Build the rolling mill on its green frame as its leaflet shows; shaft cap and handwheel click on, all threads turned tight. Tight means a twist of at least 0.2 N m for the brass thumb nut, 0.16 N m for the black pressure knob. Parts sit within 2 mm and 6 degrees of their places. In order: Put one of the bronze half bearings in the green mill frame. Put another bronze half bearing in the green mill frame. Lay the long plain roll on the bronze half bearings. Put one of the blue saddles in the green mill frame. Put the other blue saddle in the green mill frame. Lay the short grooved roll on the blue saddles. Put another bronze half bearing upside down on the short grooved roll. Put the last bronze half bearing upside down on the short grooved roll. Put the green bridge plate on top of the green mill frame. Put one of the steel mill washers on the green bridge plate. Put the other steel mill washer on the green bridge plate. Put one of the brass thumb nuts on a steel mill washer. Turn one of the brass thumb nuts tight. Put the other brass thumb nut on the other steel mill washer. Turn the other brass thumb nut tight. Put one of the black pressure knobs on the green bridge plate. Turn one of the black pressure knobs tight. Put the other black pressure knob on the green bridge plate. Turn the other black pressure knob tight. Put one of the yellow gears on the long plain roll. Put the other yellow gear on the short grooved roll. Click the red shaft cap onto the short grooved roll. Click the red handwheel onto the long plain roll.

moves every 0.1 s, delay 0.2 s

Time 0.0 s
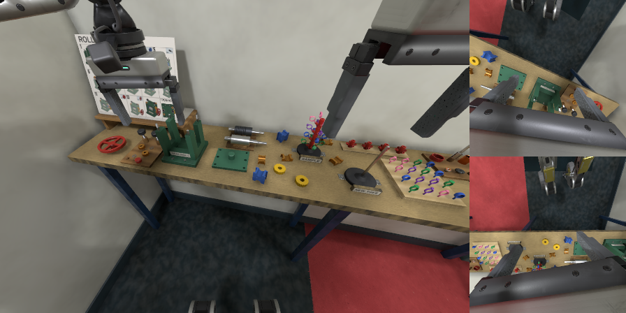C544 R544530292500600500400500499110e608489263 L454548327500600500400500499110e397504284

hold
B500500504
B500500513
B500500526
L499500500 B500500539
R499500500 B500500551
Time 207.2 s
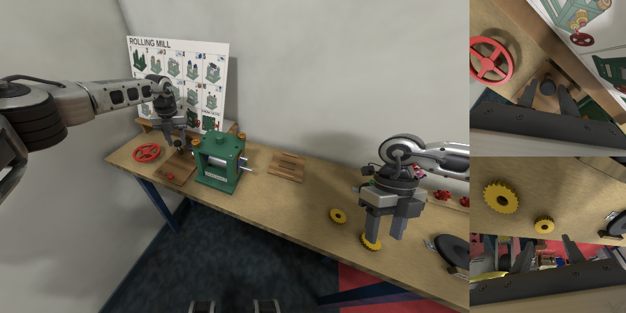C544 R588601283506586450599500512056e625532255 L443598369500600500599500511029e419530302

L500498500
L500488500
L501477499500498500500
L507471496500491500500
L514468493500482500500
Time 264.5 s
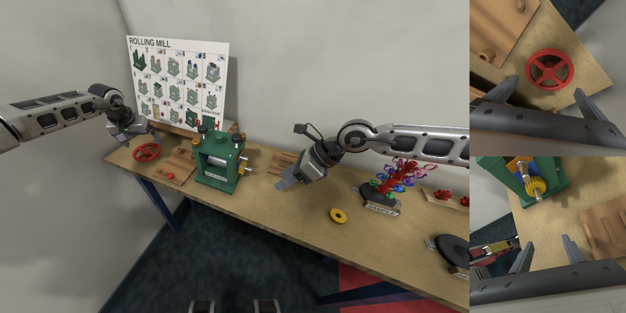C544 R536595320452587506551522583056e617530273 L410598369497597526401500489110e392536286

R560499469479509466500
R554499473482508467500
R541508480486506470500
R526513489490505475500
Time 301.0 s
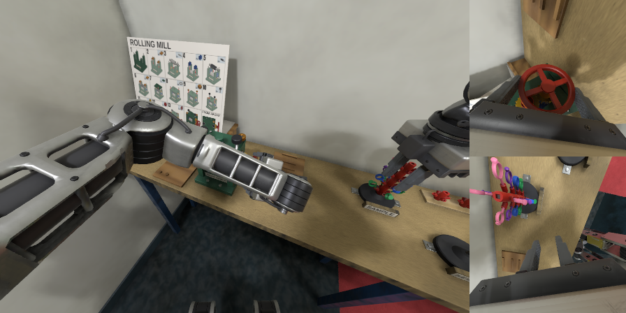C544 R590574305500600500501500400031e628531245 L512598335474559576472571435101e461538304

hold
L499500500
L497500502
L494500503
L491500504
L488500506
L485500507
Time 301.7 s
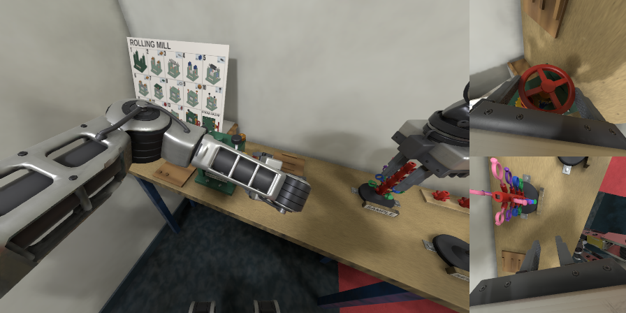C544 R590574305500600500501500400031e627531245 L512598335474559576472571435101e460537304

L483500509
R497499501 L482500509
R497499501
hold
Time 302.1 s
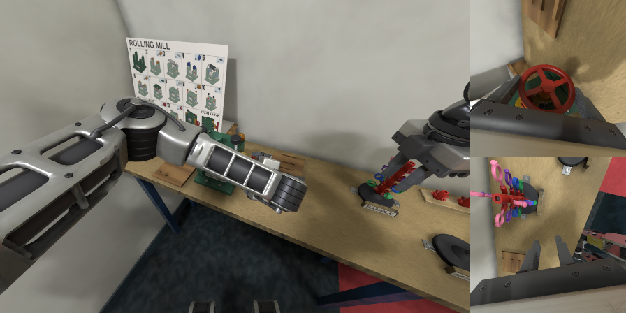C544 R590574305500600500501500400031e627531245 L511598335477560576471571435101e457537305

hold
L479500510
L477500512
R498499500
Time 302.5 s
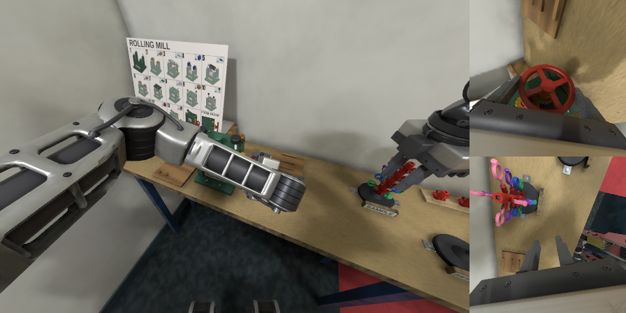C544 R590574305500600500501500400031e627531245 L511598335478561576471571435101e457537305

hold
hold
L476500512
L475500513
L474500513
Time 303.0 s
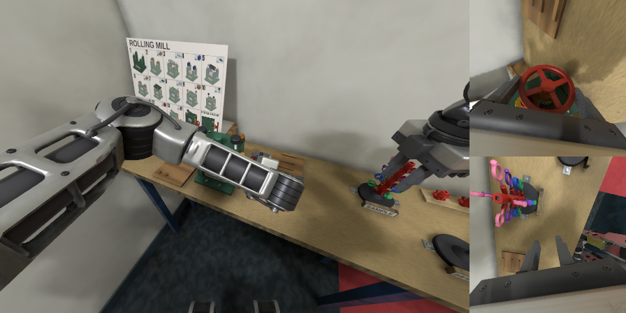C544 R590574305500600500501500400031e627531245 L510598335479561576471571435101e456536305

hold
hold
L479500511
L483500509
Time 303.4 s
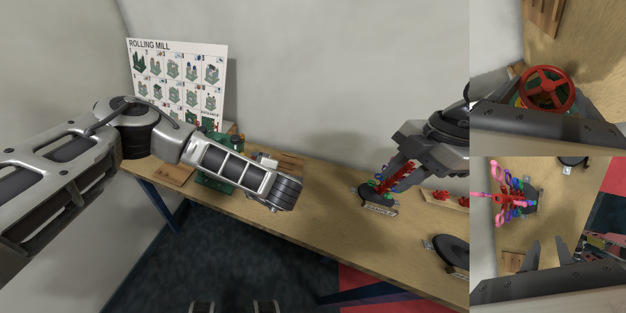C544 R590574305500600500501500400031e626531245 L510598335480562576471571435101e455536305

L487500507
L491500505
L495500503
L499500502
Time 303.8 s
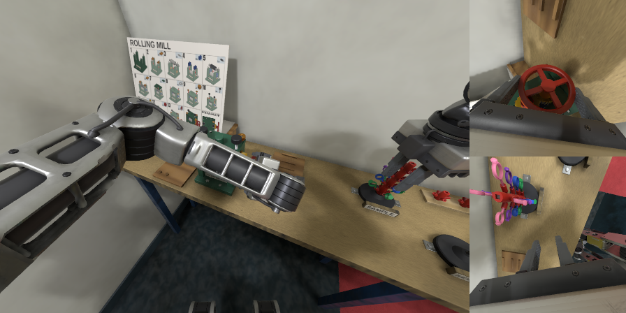C544 R590574305500600500501500400031e627531245 L511598335478561576471571436101e457537305

L503500500
L507500498
R502500500 L508500497
hold
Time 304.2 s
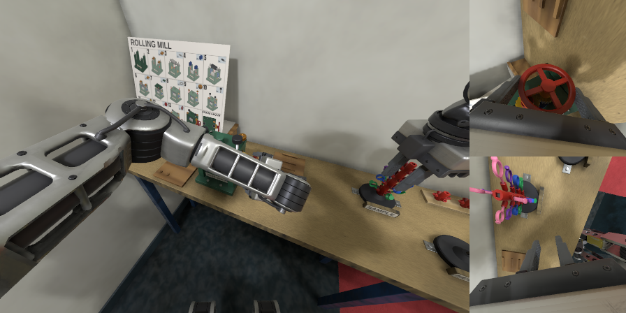C544 R590574305500600500501500400031e628531245 L512598335474559576472571435101e460537304

hold
R499501500 L504500498
hold
hold
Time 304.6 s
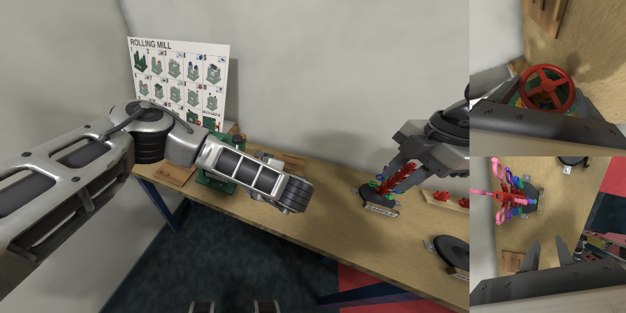C544 R591574305500600500501500400031e628531245 L513598335473559576472571435101e462538304

R501500500 L502500499
L500500500
L498500501
L496500502
hold
